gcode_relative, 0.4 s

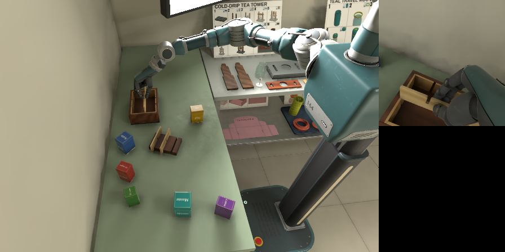R 626 -405 96, 7 29 -96, 100 -7 5, 0, tips 15 39 124, 24 54 125, 6 54 125, -10 42 56, -22 41 51. Base. Camera 544 430 787, -10 -66 -74, -99 15 0

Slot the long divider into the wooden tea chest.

G91 G1 X0.2 Y-1.1 Z-3.6 A1.8 B-0.2 C0.5 S0.0
